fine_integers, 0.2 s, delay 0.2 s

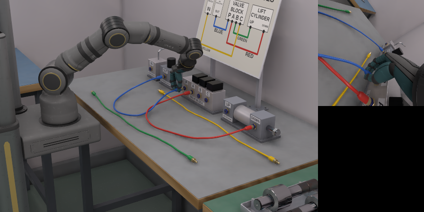R 534 -35 913, 4 0 -100, 4 100 0, 7, tips 12 30 104, 20 49 105, 7 51 105. Base. Camera -462 -1636 1617, 46 80 -38, 87 -50 -1
53388,-3532,91342,566,31050,-40,724,1200,3013,10421,1995,4914,10477,653,5079,10495,0,0,0

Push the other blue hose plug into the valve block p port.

54416,-3815,91410,591,31047,-43,0,1870,6745,8114,1633,2955,9600,354,3179,9494,6,0,0
